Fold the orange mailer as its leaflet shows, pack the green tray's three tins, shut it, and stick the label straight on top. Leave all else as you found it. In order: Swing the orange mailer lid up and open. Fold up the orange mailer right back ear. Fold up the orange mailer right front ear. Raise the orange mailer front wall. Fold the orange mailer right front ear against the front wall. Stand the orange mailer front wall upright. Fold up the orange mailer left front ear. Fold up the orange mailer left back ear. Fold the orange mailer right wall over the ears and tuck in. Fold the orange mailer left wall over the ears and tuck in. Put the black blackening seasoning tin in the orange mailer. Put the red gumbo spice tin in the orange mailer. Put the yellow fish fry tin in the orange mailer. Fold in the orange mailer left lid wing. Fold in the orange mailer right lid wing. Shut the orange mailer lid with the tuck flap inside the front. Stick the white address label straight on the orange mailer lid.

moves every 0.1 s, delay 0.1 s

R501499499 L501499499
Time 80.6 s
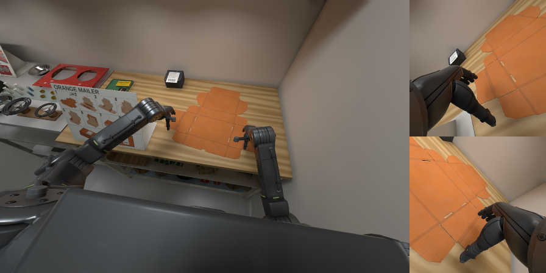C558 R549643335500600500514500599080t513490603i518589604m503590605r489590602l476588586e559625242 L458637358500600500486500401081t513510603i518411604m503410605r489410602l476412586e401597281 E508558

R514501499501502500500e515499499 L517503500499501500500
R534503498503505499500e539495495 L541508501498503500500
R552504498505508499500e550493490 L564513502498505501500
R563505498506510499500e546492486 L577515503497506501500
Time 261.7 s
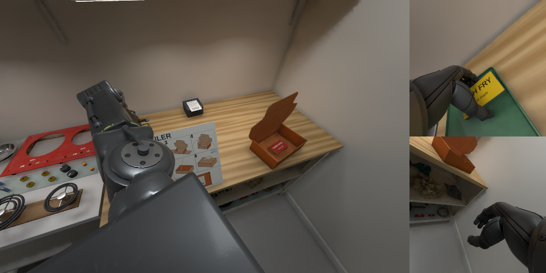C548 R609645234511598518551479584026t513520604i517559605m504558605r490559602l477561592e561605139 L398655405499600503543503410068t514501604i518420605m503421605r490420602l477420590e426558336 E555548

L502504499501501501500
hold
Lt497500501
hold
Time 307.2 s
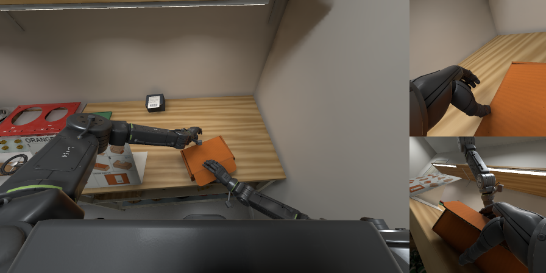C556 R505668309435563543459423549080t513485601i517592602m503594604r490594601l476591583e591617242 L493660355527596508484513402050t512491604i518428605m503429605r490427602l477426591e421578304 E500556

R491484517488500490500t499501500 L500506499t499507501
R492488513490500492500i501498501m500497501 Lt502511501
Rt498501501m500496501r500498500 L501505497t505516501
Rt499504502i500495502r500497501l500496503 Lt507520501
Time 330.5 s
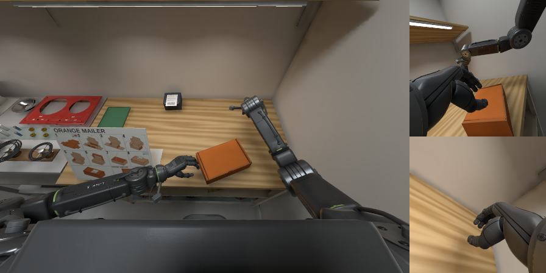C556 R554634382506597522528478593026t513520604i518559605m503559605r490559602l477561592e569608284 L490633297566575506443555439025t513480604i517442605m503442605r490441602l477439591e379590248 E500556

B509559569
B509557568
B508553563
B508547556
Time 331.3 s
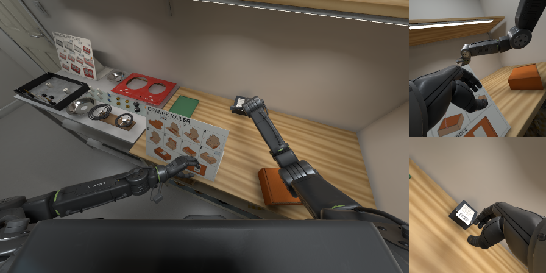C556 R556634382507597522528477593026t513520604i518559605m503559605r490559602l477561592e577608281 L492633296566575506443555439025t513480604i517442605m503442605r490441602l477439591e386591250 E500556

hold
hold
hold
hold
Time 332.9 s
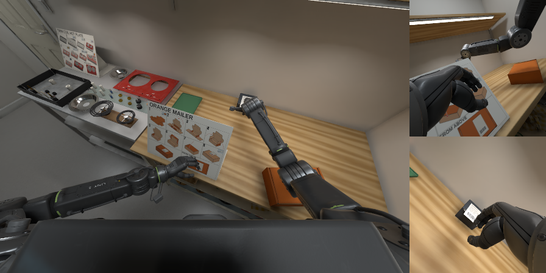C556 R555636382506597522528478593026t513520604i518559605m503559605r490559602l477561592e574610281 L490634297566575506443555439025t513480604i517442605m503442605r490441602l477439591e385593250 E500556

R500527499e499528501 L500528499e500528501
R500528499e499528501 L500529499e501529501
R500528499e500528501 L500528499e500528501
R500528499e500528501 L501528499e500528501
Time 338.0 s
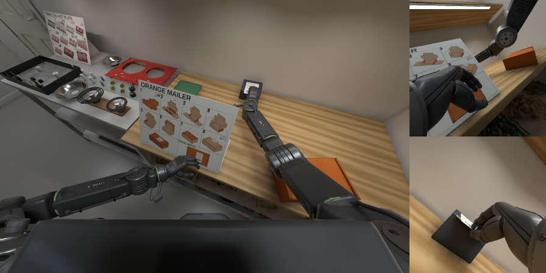C556 R567629411525567570522426563000t513533604i518545605m503546605r490544603l476543592e564601292 L490633297566575506443555439025t513480604i517442605m503442605r490441602l477439591e384591251 E500556

R502467501i499493497r500496498
R501459500
R500450499i499493497r500499500e512496500
R499446494501499501500t501507497m500498499e517496498
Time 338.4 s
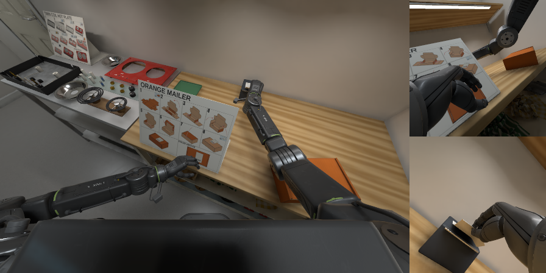C556 R567617411525567570522426563000t513536603i517544605m503546605r490540601l476542592e567601291 L490633297566575506443555439025t513480604i517442605m503442605r490441602l477439591e384590250 E500556

R498449486501496504500
R495460472502490509500
R492474456503482515500
R490485441505475521500
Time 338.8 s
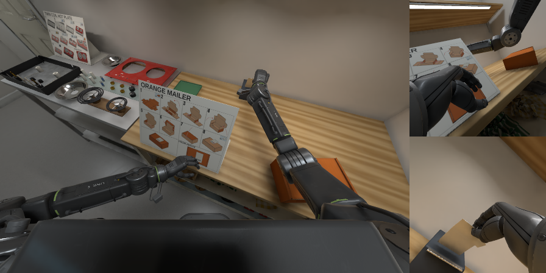C556 R565603404513568573523427564000t513536603i517544605m503546604r490541602l476542592e576604286 L490633297566575506443555439025t513480604i517442605m503442605r490441602l477439591e384591250 E500556

R488492433505471524500
R486495429505471519500e562502441
R483496428503473508500
R480497428503475496500
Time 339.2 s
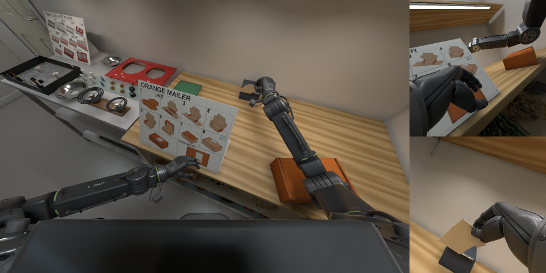C556 R559601381476563574515427567000t513536603i517544605m503546604r490541602l476542592e595606268 L490633297566575506443555439025t513480604i517442605m503442605r490441602l477439591e384591251 E500556

R479498428503476486500
R479498428503477481500
R479498428503478479500
R482498440503482482500t501506498i500494498m501497498r500499499
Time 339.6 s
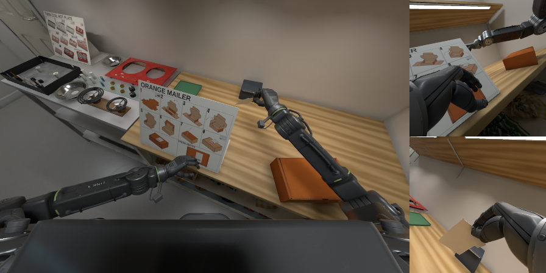C556 R553600361471565570488425565000t513536603i517544605m503546604r490541602l476542592e611598253 L490633297566575506443555439025t513480604i517442605m503442605r490441602l477439591e384591251 E500556

R488499461502488488500
hold
hold
hold
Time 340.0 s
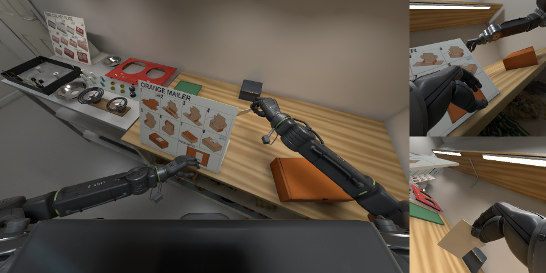C556 R550600351471567569474426561000t513535603i517544605m504545604r490540601l476542592e616593249 L490633297566575506443555439025t513480604i517442605m503442605r490441602l477439591e384591251 E500556

hold
hold
hold
R500499498
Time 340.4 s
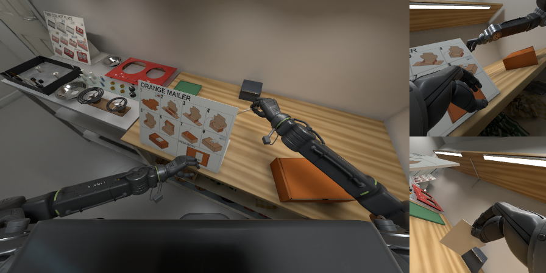C556 R550600351471567569474426561000t513535603i517544605m504545604r490540601l476542592e616593249 L490633297566575507443555439025t513480604i517442605m503442605r490441602l477439591e384591251 E500556

R500499498
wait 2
B498499496
B492497485
B485494469
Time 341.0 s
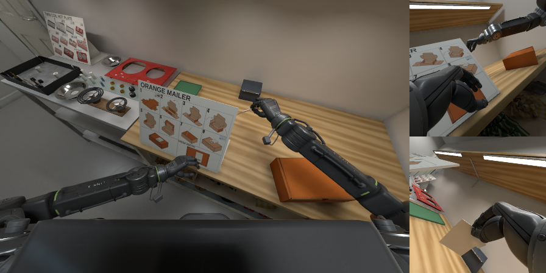C556 R550600351471567568473426562000t513535603i517544605m504545604r490540601l476542592e617592246 L490633297566575506443555439025t513480604i517442605m503442605r490441602l477439591e385591250 E500556

B477490454
B471488442
B467487434
B465487431
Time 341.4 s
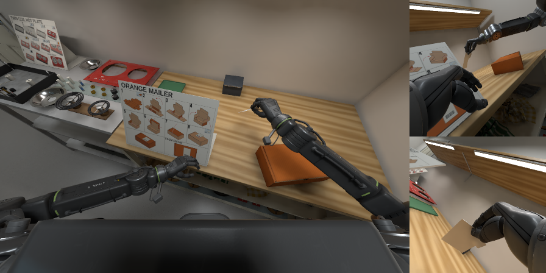C556 R550600350471567569474426561000t513535603i517544605m504545604r490540601l476542592e618592243 L490633297566575506443555439025t513480604i517442605m503442605r490441602l477439591e386591251 E500556

B466487432
B469488438
B474489448
B480492461
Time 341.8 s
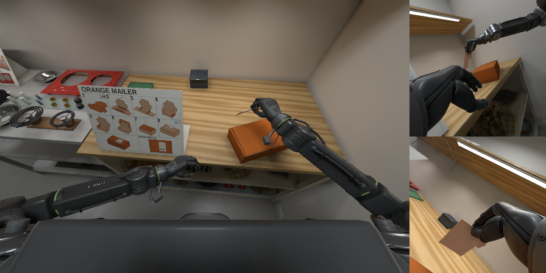C556 R550600351471567569474425561000t513535603i517544605m504545604r490540601l476542592e617593246 L490633297565575507443555439025t513480604i517442605m503442605r490441602l477439591e385591252 E500556

B489495477
hold
hold
hold
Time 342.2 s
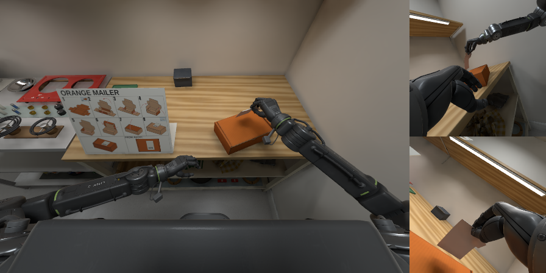C556 R550600351471567569474425561000t513535603i517544605m504545604r490540601l476542592e616593249 L490633298566575507443555439025t513480604i517442605m503442605r490441602l477439591e384591252 E500556

hold
hold
L513494512507494500500
R500501499 L525489529515488500500
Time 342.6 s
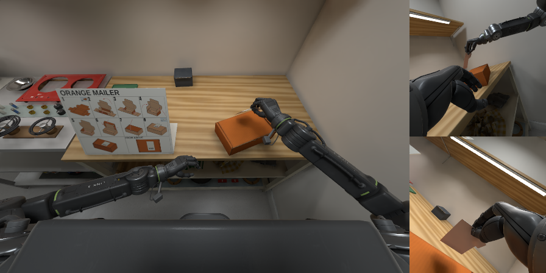C556 R550600351471567569474426561000t513535603i517544605m504545604r490540601l476542592e616593248 L490633297566575507443555439025t513480604i517442605m503442605r490441602l477439591e385592251 E500556

R501508498499499501500 L535485542520483499500
R502515495499499502500 L538484547522481500500
R503518494499499502500 L540483548518482503500
R502517494 L541481549513486508500
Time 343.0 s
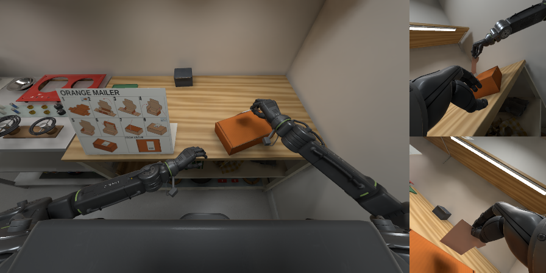C556 R551603350470567568474426562000t513535603i517544605m504545604r490540601l476542592e616594246 L501629311563571532453567443025t513480604i517442605m503441605r490441602l477439591e397606253 E500556

R501515496 L542480551502493516500
R500513498 L542481552492499524500
R502514494 L542482552484504531500
R504515489 L541483552481506535500
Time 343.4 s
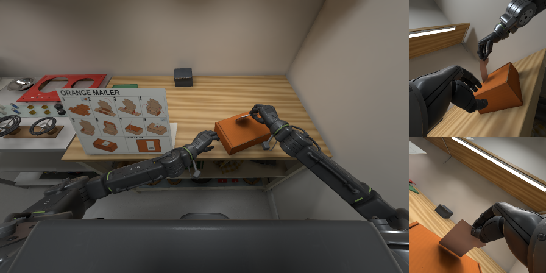C556 R551608349469567568474426562000t513535603i517544605m504545604r490540601l476542592e614597244 L516623330544582536445556439026t513480604i517442605m503441605r490441602l477439591e411600281 E500556

R506519483t500506498r500501500 L541481551479507536500
R507522481 L542480551479507536500
R507526482 L544483547481506531500
R506527484 L547489542485505525500
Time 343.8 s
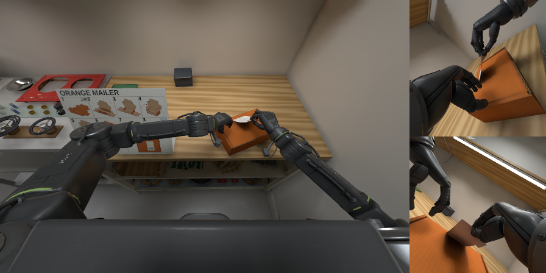C556 R553614344469567567474426562000t513535604i517544605m504545604r490541601l476542592e612600236 L527620345514598516427521435026t513480604i517442605m503441605r490441602l477439591e433575307 E500556

R504526488 L552499534490503515500e588470513
R502522491 L553509527
R500515494 L541518515
L524523504
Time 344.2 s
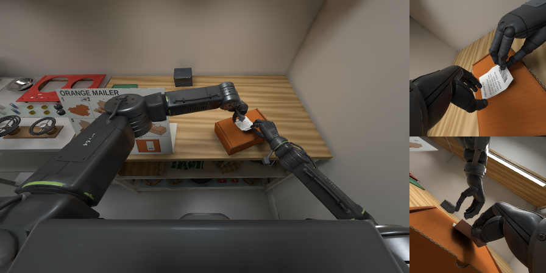C556 R554622341469567568474426562000t513535604i517544605m504545604r490541601l476542592e608604231 L542620356496600503422499437026t513480604i517442605m503441605r490441602l477439591e459568310 E500556

L508523497
L498521494
R498500499 L494516494
R499500499 L493513494
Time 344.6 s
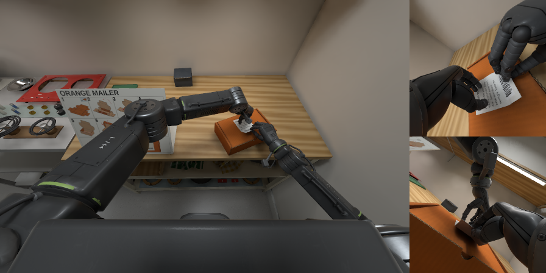C556 R554624340469567567474426562000t513535604i517544605m504545604r490542601l476542592e607604231 L546627356497600504423500437026t513480604i517442605m503441605r490441602l477439591e461572308 E500556

L495509495
hold
Lt500502501
L497508498
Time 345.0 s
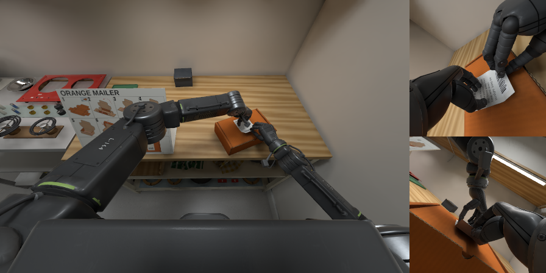C556 R554624341469567567474426562000t513534604i517544605m504545603r490542601l476542592e607605231 L546628355498600505423501437025t512478604i517440605m503441605r490441602l477439591e460573309 E500556

Rt502507498m499498500 Lt501503501i501503500
Lt501504501
Lt501505501i501504500
hold
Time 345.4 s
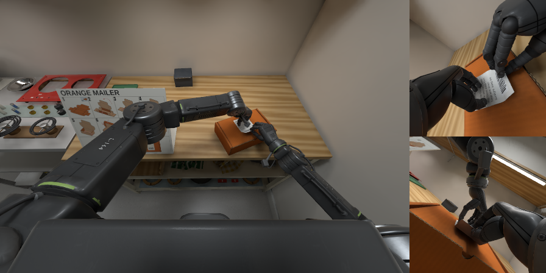C556 R554624341469567567474426562000t513534604i517544605m503544604r490542601l476542592e607605231 L545628355498600505423501437024t512477604i518439606m503441605r490441602l477439591e460573309 E500556

R499499500 Lt501506501i500505499
hold
Rt501508497r500498499 Lt501506501
Ri500494498l500499500 Lt501507501
